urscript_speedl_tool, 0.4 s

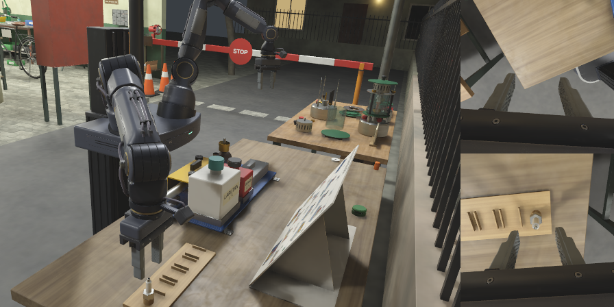R -131 486 636, 0 100 0, -42 0 -91, 48. L 181 289 1679, 3 100 -5, -82 0 -58, 58. Base. Camera 592, 3 35 94, 100 -7 0

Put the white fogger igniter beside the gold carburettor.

speedl(in_tool([0.000, 0.000, 0.001, 0.00, 0.00, 0.00]), a=5) # right
rq_move(144) # right
speedl(in_tool([-0.083, -0.202, -0.077, 0.04, -0.09, -1.44]), a=5) # left
rq_move(120) # left
set_base([0.000, 0.000, 0.000])
